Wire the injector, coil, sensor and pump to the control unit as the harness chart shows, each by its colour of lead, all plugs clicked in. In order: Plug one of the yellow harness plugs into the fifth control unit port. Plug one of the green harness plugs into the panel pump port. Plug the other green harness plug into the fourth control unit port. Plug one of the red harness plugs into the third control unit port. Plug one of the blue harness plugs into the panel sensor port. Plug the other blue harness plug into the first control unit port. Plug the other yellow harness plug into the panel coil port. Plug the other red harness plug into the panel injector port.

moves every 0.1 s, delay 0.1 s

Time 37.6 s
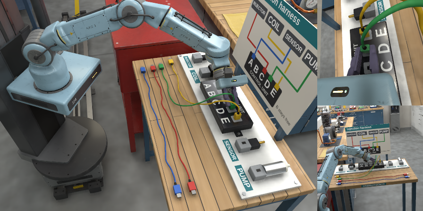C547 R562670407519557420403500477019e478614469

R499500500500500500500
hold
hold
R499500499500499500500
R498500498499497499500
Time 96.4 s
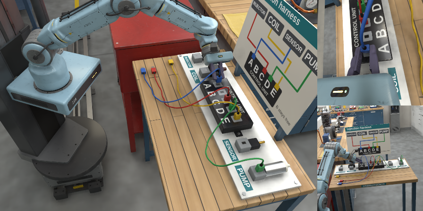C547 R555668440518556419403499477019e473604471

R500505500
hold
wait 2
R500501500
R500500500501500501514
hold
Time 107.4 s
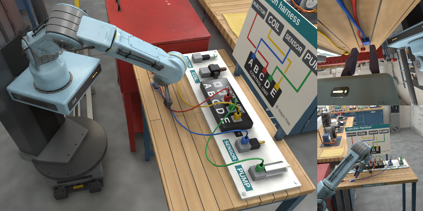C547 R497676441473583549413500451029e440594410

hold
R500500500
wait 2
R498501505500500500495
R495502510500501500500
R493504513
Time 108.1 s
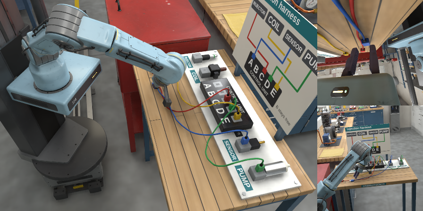C547 R496677443473583549413500451025e440594410

R493507513500501500500
R495509510500501500500
R497510505
R499508501
R500506500
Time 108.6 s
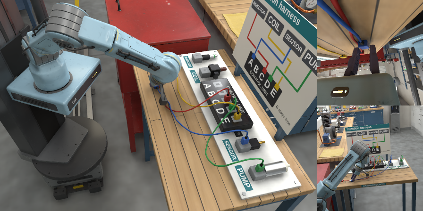C547 R494681448474583549412500453024e440594410

hold
hold
R500500500500500500476
hold
hold
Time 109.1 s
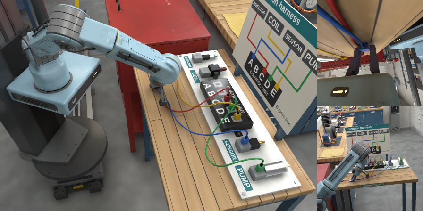C547 R494682448474583549412500453020e441595410

hold
hold
hold
R500496500
R500489500498500499500
R501477500495501498500
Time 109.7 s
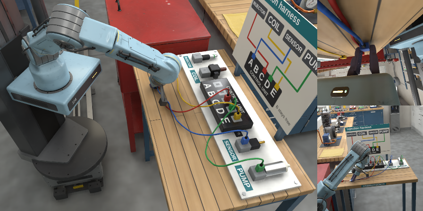C547 R494681447474583549412500453019e441594410

R503466499491502497500
R507457499485502494500
R511452499479502492500
R519456500475503491500
R529462501471504490500
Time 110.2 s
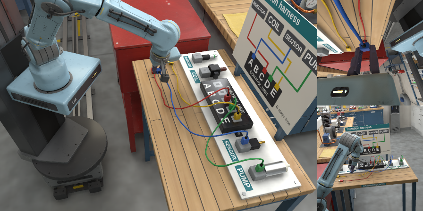C547 R498660447485596525410497457019e433578424

R538469503469504489500
R545473504467504487500
R549480504467504487500
R550486505469504488500
R554493506470504489500
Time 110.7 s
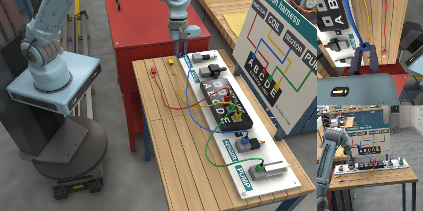C547 R520645448506594468406495467019e439571449

R556500507471504489500e545531537
R550507507474503490500
R541513506476503491500
R525522503482502494500
R512531499488501496500
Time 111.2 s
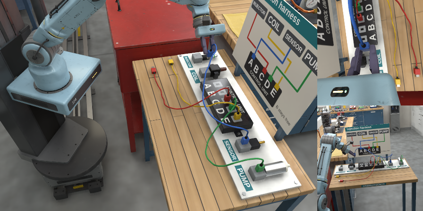C547 R546648452517567428403499476019e460586469

R502535496492501497500
R497534496495500498500
R496525497497500499500
R497515498498500500500
R499506500499500500500
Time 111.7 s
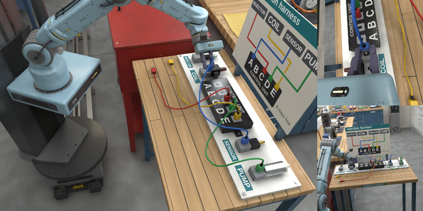C547 R546663450519557420403500477019e467594473

hold
hold
hold
hold
hold
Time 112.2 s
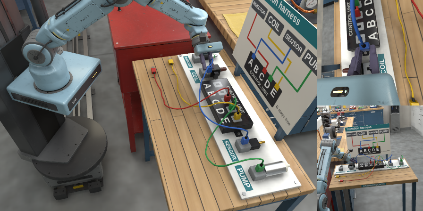C547 R546664450519556420403500477019e467595473

R503501496
R507502492
R513504485499501500500e508512491
R516505482
R516506483
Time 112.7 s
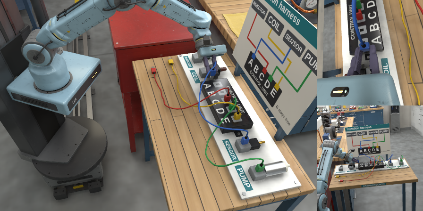C547 R550665445518556419403500478019e469598471

R512505487
R507506492
R502506498
R500508501
R500509500
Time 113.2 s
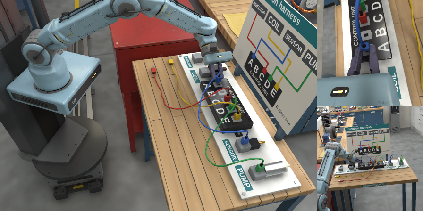C547 R555669440519556419403500478019e473604469

R500511500
R499513500
R499512500500500501500
R500512500
hold
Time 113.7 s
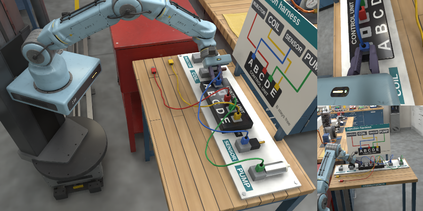C547 R555672441519555419403501477019e474606469

hold
R499509499
R499507499
R499503499
R499500500
R499498500
R499497500
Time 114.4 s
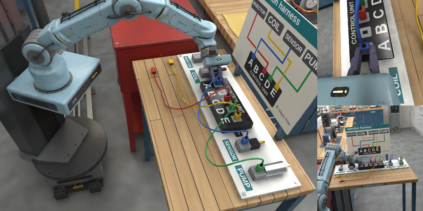C547 R555672440519555419403500477019e474605469

hold
hold
R499499500
R499500500500500500514
R499500500500500500510
hold
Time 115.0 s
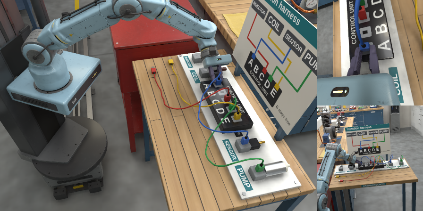C547 R555672440519556419403500477022e474605469

R500501500
R500500500
R499498502
R497496506
R494490514
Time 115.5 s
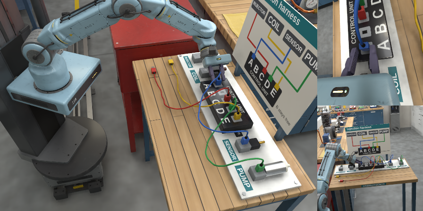C547 R554671441519556419403500477029e474605469

R493484522
R490476530502500500500
R487470534505500501500
R483466529512500503500e481473498
R480469522519500505500e479471484
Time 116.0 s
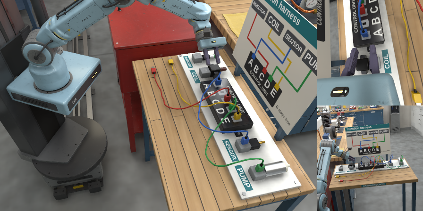C547 R549659456519561423403500477029e468597475

R477481515526501507500
R475493516532500508500
R475505515536500508500
R474511516538500509500
R473514517539499510500
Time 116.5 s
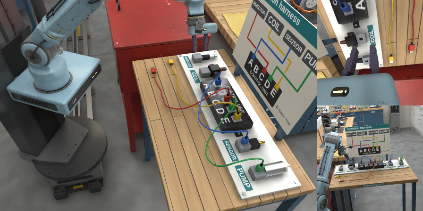C547 R535654465508594466403500477029e458584461

R473513518539500509500
R474513517538500509500e492513446
R475515516536500509500e494520445
R477520513530500507500
R477526512524500505500
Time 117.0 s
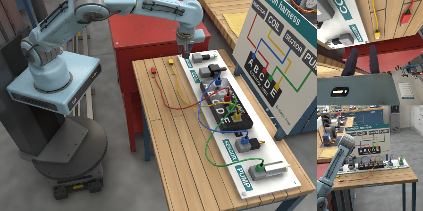C547 R521661475491594533403499475029e453587434

R481532510517501504500
R484535508511501503500
R489527505506500502500
R492516503503500501500
R497507501
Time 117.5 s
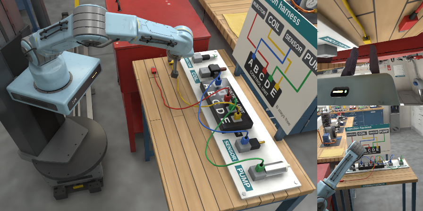C547 R512676479486583553403500475029e453598420

hold
R500501500
hold
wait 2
R499501504501501500500
R497503508
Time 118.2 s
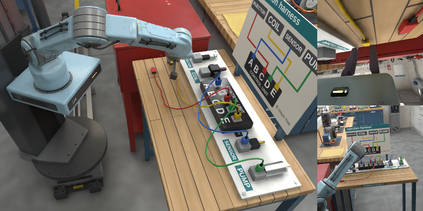C547 R511677480486583554403500476029e453599419

R496507510500502500500
R497510511
R498512508
R501511504
R502507502
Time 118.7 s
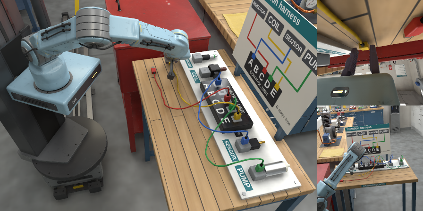C547 R510682485487583555402500478029e455600420

R502503501
R501501500
hold
R500500500500501500471
hold
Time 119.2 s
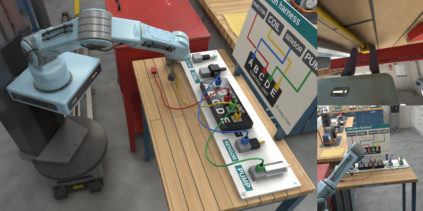C547 R511683485488583555402500478029e456602420

hold
hold
hold
hold
R500496500
R500492500498500499500
